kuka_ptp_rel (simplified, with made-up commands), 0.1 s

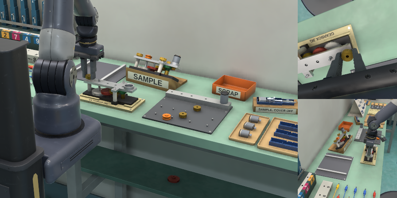R joints -16 23 111 0 46 -162, 385 92 81, 0 0 -100, 4 100 0, 25. Torso joints 561. Base. Camera -1055 -851 782, 82 39 -42, 44 -90 1

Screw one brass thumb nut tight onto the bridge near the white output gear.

PTP_REL {A1 0.00, A2 0.01, A3 -0.02, A4 -0.02, A5 0.00, A6 11.67}
GRIP(0.4)
